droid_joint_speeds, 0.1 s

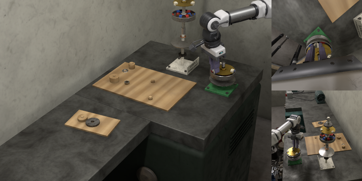R joints 77 105 -84 122 -75 98 -3, 603 -132 969, -12 -14 -98, 74 -67 1, 15. Torso joints 616. Base. Camera 302 1465 1856, 33 -79 -52, -93 -37 -3

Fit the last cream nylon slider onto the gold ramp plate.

[0.00, -0.01, -0.01, -0.02, -0.02, 0.00, -0.03, 0.73, 0.000, 0.000, 0.000, 0.00]
